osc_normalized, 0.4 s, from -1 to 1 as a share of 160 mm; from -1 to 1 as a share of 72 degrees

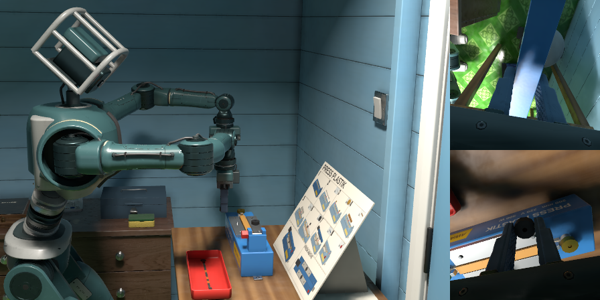R 466 -4 918, 0 1 -100, 10 99 1, 24. L 519 406 972, 0 -1 -100, 100 -1 0, 25. Base. Camera 230 -1763 1477, 13 97 -21, 99 -13 2

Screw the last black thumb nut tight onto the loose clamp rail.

[0.162, -0.307, 0.032, -0.001, 0.002, 0.487, 1.00, 0.000, 0.000, 0.000, 0.000, 0.000, 0.000, 1.00, 0.000, 0.000, 0.000]
